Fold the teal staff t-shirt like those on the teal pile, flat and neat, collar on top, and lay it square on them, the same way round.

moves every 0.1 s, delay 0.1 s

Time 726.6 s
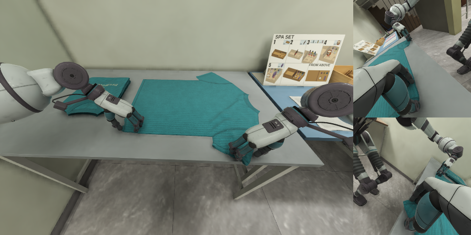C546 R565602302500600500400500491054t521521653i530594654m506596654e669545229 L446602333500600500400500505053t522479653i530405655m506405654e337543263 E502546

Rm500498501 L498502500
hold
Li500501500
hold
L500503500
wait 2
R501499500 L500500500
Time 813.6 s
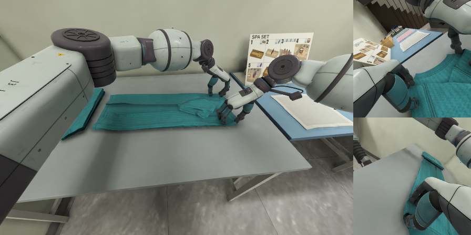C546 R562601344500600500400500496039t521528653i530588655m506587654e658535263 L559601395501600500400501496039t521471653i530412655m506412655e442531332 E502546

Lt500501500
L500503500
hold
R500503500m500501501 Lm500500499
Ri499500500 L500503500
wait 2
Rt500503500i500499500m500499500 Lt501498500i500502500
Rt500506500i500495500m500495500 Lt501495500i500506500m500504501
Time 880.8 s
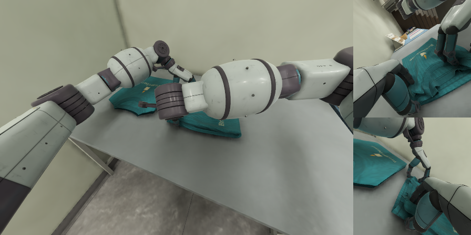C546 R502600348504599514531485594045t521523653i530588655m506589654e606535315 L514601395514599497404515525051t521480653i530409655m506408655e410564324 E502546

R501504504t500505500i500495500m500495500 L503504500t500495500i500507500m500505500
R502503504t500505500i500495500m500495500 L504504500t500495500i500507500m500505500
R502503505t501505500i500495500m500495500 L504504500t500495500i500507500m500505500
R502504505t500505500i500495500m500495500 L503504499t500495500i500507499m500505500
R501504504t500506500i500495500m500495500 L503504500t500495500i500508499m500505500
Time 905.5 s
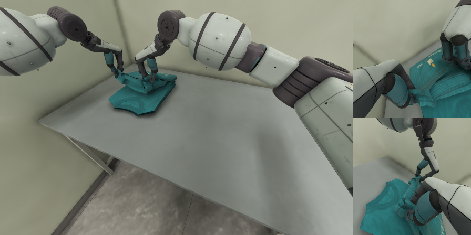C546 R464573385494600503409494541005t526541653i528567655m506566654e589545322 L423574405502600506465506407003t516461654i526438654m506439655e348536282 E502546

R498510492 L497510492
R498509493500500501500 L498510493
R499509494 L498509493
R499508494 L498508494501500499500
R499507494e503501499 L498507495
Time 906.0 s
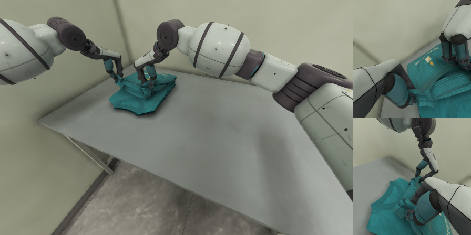C546 R463578382494600503409493541005t526541653i528567655m506566654e590547321 L422578402502600506465506407003t516461654i526438654m506439655e346538280 E502546

R498507495e503501499 L499507495
R499506496e502502499 L499506495
R499504497500500501500e502502499 L499504497
Re502501499
hold
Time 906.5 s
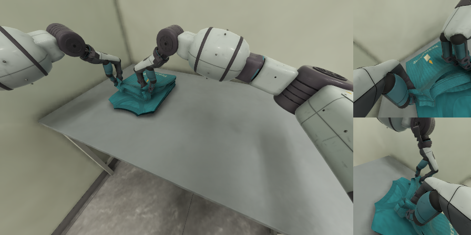C546 R462581379493600503409493541005t526541653i528567655m506566654e591548321 L422581399503600507465508407003t516461654i526438655m506439655e345539277 E502546

hold
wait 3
R500500498 L499501498
R499502496 L498502497500500501500
R498503495 L498503495
R497504495 L498503494
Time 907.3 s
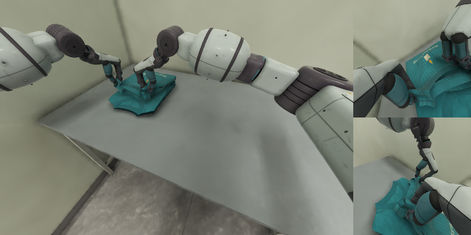C546 R462582379493600503409492541005t526541653i528567655m506566654e592549320 L421582399502600507465507407003t516461654i526438654m506439655e344539276 E502546

R497505494 L497505493501500500500
R497507492501500500500 L497506493
R497507491 L497507492
R497508491 L497507491500499499500
R498508492500500501500 L496508491501499499500
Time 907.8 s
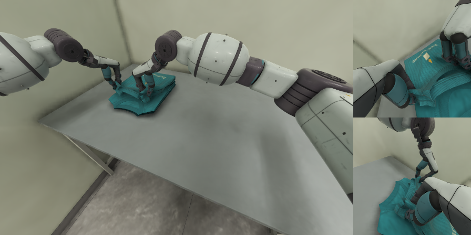C546 R460585375493600504409492541005t526541653i528567655m506566654e592551320 L420585395502600508464508407003t516461654i526438655m506439655e341541272 E502546

R498509493500499501500 L497508493
R498508495500499501500 L498508494e496498493
R499507496 L498507495
R499506496 L498506495
R499505497 L499505496
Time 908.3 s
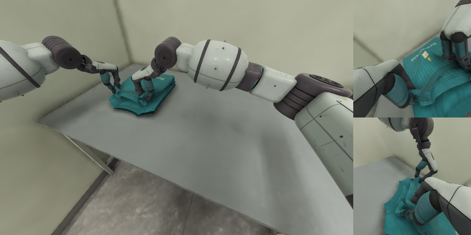C546 R459588372491600504409490540005t526541653i528567655m506566654e593554319 L418588392503600509465510407003t516461654i526438655m506439655e339541268 E502546

R499504497500500501500 L499505497501499500500
R500504498 L499504498
hold
L499503499
hold
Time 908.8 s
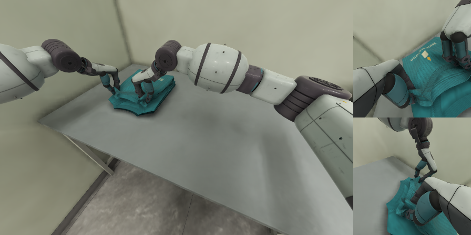C546 R459590371490599505409489540005t526541653i528567655m506566654e594555319 L418590391503599511466511407003t516462654i526438655m506439655e339541267 E502546

hold
L499503500499500500500
hold
hold
R499500500498499500500 L498501501498500500500
R499499501497499500500 L498499501496500501500
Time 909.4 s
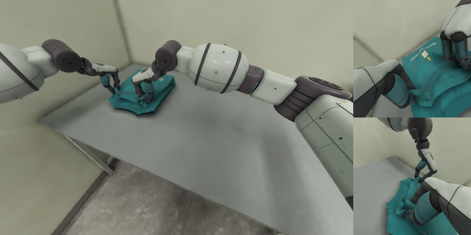C546 R459590371490599504409489540005t526541653i528567655m506566654e594555319 L418590391503599510466511407003t516462654i526438655m506439655e339541267 E502546

R500497502496500501500 L499497502495500501500
R501495502496500501500 L501496503495500502500
R501493503495500502500 L501494503495500502500
R501492503494500502500 L500492503494500503500
R501491503493500503500e498497501 L500491503493500503500
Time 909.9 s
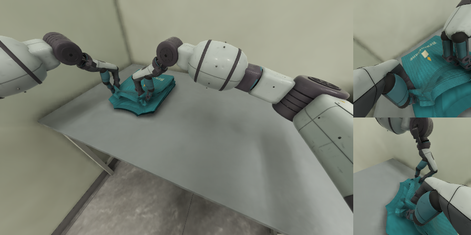C546 R459587372488599497409490540005t526541653i528567655m506566654e593555319 L418587391501600502465502406003t516462654i526438654m506439654e341540271 E502546

R501490504492500503500 L501490504491500504500
R502489503491500503500 L501488504490500504500
R502489503490500503500 L502488504489500505500
R501488502488500504500 L501488503488500505500
R500488502487500505500 L501488502487500506500
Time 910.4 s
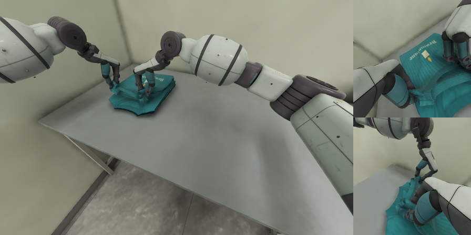C546 R460581372482596479410492542005t526541653i528567655m506566654e590555320 L418581392493598483466482408003t516462654i526438654m506439654e348536283 E502546

R500489502487500505500 L500489502487500506500
R501490501488500504500 L500489502487500506500e519486522
R501491500489500504500 L500490501488500505500
R500492500490500504500 L500490501489500505500t507469490
R500493500491500503500 L500493500490500504500
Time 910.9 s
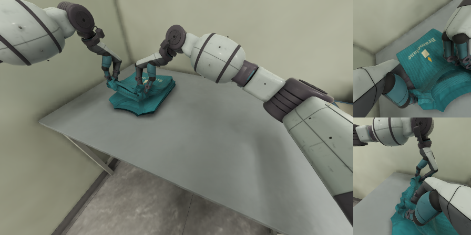C546 R460576372475589461410494543005t526541653i528567655m506566654e588557321 L418577392485592464468461413003t517462654i526438654m506439654e356531292 E502546

R500494500492500503500 L500494501492500504500
R500495500493500502500 L500495500493500503500
R500496499494499502500 L500496500494500503500
R500497500
L500499500
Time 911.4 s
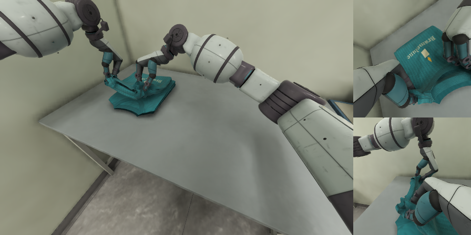C546 R459573372472582450410495543005t525541653i528567655m506566654e585560321 L418574392480586453471449419003t517462654i526438654m506439654e363528299 E502546

hold
hold
hold
hold
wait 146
R500501499499501500500 L500501500
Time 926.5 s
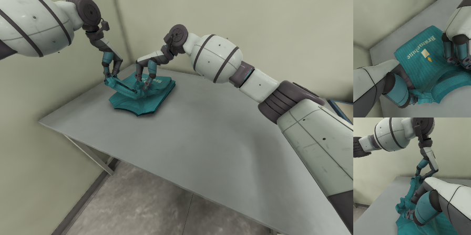C546 R459573372472582450410495543005t525541653i528567655m506566654e585560321 L418573392480586453471449419003t517462654i526438654m506439654e363528299 E502546

R500502499499501501500 L500501499
R501504499e504501499 L500503499499500501500
R500505499 L500504499
R500505499499500500500 L500506499
R500506499 L499506499
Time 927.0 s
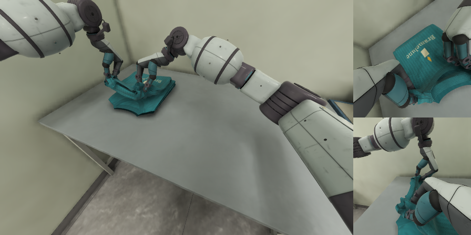C546 R459575371471581450410495544005t525541653i528567655m506566654e586561321 L418575391479585452471448420003t517462654i526438654m506439654e363528299 E502546

R500506499 L499507499499500500500
R500507499 L500507499
R500508499499500500500 L500508499
R500509500 L500508499
R500509500 L499509500
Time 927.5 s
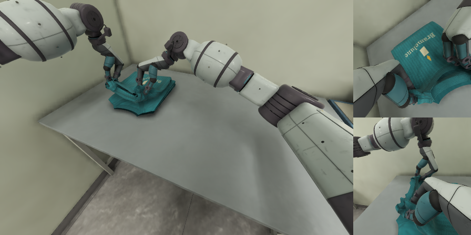C546 R459578371470581449410495544005t525541653i528567655m506566654e586563320 L418578391479585451471447420003t517462654i526438654m506439654e363530299 E502546

R500509500 L500509501e500500500
R501509501501500500500 L500509502
R501509502 L501508502501500500500
R502508503502500499500 L501508502502500499500
R501507503503500499500 L502508503503500499500
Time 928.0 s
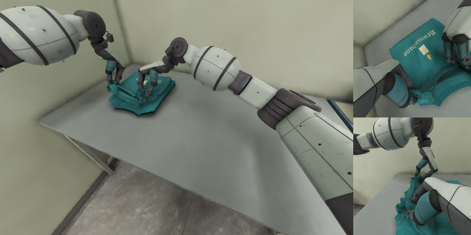C546 R460584371471581450411495544005t525541653i528567655m506566654e586566319 L418583391480586452471448420003t517462654i526438654m506439654e362532299 E502546

R502506504504500498500 L502507504504500499500
R502507504504500498500 L502506505504500498500
R503505505505500498500 L502505505505500497500
R502504505506500498500 L502504505506500497500
R502503505507500497500 L502503504507500498500
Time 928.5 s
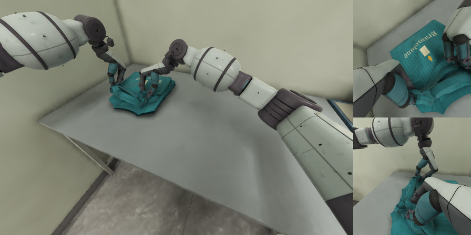C546 R461587374473586457410494544005t525541653i528567655m506566654e587565319 L419587394483590459469456416003t517462654i526438654m506439654e361534297 E502546

R502503504507500497500e503490502 L501503504507500497500
R502502504507500497500 L501504503507500497500
R502502504507500497500 L501503504508500497500
R501502504507499497500 L501502504508500497500
R501501504507500497500 L500501503507500497500
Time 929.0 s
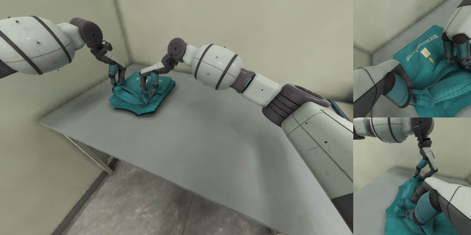C546 R462588376477592467410494543005t526541653i528567655m506566654e588562320 L420588396487595470467467411003t517462654i526438654m506439654e357536294 E502546

R501501503506500497500 L500502503506500497500
R501501502505500497500 L500502503506500497500
R501502502505500497500 L501502502505500498500
R501501502505500498500 L501502502505500498500
R502501503504500498500 L501502502505500498500e494499493
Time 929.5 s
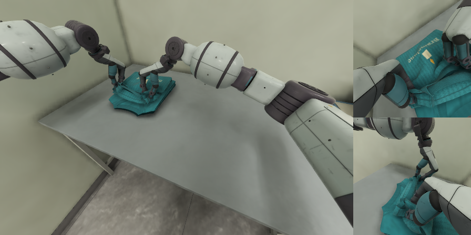C546 R462588378482596476410494543005t526541653i528567655m506566654e589559320 L421588398491597479466477409003t517462654i526438654m506439655e354537290 E502546

R502501503504500498500 L500502503504500498500
L500502502503500499500
hold
hold
hold
hold
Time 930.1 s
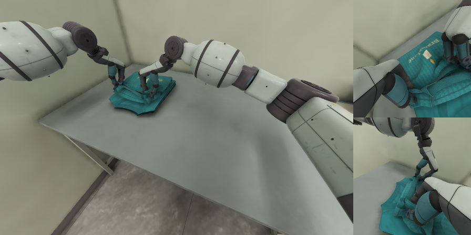C546 R463588379484597481410493543005t526541653i528567655m506566654e590558320 L421587399493599484466483408003t516461654i526438654m506439655e352537288 E502546

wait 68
R500501500502499500500 L499504500503500499500
R500501499505499499500 L499505499506500497500
R499502497508500498500 L498505498509500496500
R499503496510500498500 L498505497511500495500
R499504496511500498500e510494497 L498506496512500495500
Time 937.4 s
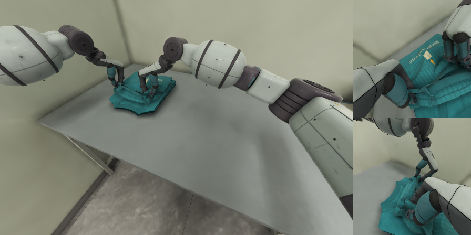C546 R462588378486599490409491541005t526541653i528567655m506566654e592557320 L421588398498600495465495406003t516461654i526438654m506438655e348539282 E502546

R499504497511500498500 L498508497512500495500
R499504498509500498500 L498507498511500495500
R499504499507500498500 L499509498508500496500
L499508500
hold
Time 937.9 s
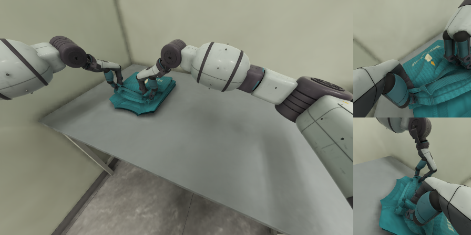C546 R462589377489599505409488540005t526541653i528567655m506566654e595555319 L421589398504599511465511407003t516461654i526437655m506438655e342542274 E502546

R500504502
hold
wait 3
R501503501t498520494i501487495m500497498 L499508501t507476493i503513495m500504497
R501503500t497503498i501504499m500510500 L499508500t506495498i504494501m499487500
R501503499t496486500i501520500m500521500 L498508499t505516500i502475502m500470500
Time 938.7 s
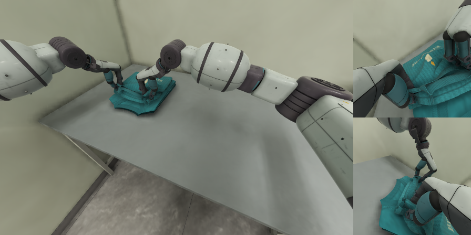C546 R462589377489599505409488540006t526541653i529568655m506568654e595555319 L420589397504599511465512407003t517460654i528437655m506436655e342542273 E502546

R501503498t496480500i500524500m500524500 L498507498t504523500i501467499m500468499
R501502498t497479500i500524499m500519500 L498506497t503525500i501469497
R501500497t498485500i500513499m500509500 L499503497t503519499i501478496
R502500497t499489499i500503499 L499501497t502512498i501487497m500497500
R502500497i500499500 L499500497t500502500
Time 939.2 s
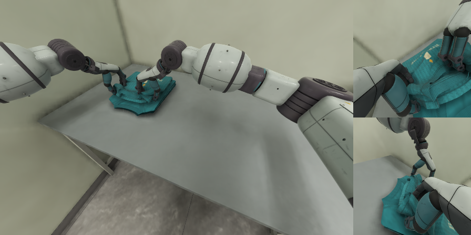C546 R463590376489599505409488540056t521519653i530596654m506594654e596555318 L420590396504599511465512407067t522487653i530397653m506402654e341542271 E502546

R502501498t500499500 L499501497t499495501i500498500
R501501498t501504501 L498501498t499489501i500506502m500502500
R501501498t501514500i500495500m500497500 L498500498t500481499i499514502m500505499
R501501497t502522498i500490499m500494499 L498500497t501476496i499519500m500508498
R502501497t502524496i500487498m500492498 L499500496t501482497i500515499m500508499
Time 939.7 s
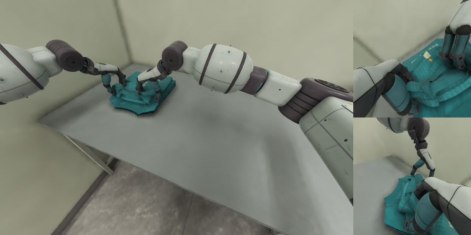C546 R464590374489599505409488540053t521521653i530594654m506594654e597555317 L419590394504599511465512407056t522478653i530400654m506404654e340542270 E502546

R502502497t501514498m500494499 L499500497t500493499i500508500m500507500
R501502497t500503500i500496500m500496500 L499500498t500501501m500505501
R501502497t499496502i500500501m500497501 L498500498t499504502i500500501m500504501
R501501497t499495502 L498501497
R501501497t499496501m500497500 L498500497m500503500
